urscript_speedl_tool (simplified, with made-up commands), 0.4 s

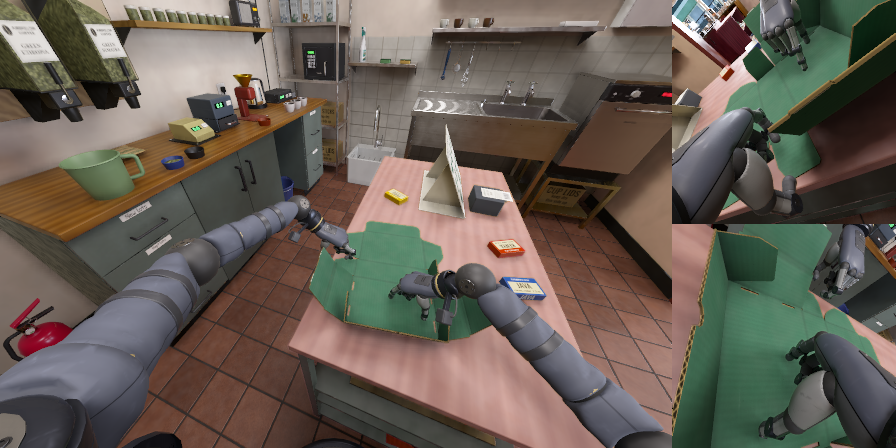R 200 582 343, 1 100 1, -76 0 65, 59, tips 13 -4 124, 14 96 126, 6 43 73, -10 41 65, -22 39 58. L 7 569 506, 10 99 -2, -97 10 21, 29, tips 16 -17 107, 16 -77 107, 7 -43 74, -10 -40 66, -22 -39 59. Base. Camera 597, 0 64 77, 100 0 0

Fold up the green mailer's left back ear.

right: speedl(in_tool([0.000, 0.000, 0.000, 0.00, 0.00, 0.00]), a=5)
right: rq_move(100)
right: set_thumb([0.000, 0.000, 0.000])
right: set_index([0.000, 0.000, 0.000])
right: set_middle([0.000, 0.000, 0.000])
right: set_ring([0.000, 0.000, 0.000])
right: set_little([0.000, 0.000, 0.000])
left: speedl(in_tool([0.001, -0.010, 0.068, 0.00, 0.00, -0.02]), a=5)
left: rq_move(179)
left: set_thumb([0.000, 0.000, 0.000])
left: set_index([0.000, 0.000, 0.000])
left: set_middle([0.000, 0.000, 0.000])
left: set_ring([0.000, 0.000, 0.000])
left: set_little([0.000, 0.000, 0.000])
set_base([0.000, 0.000, 0.000])
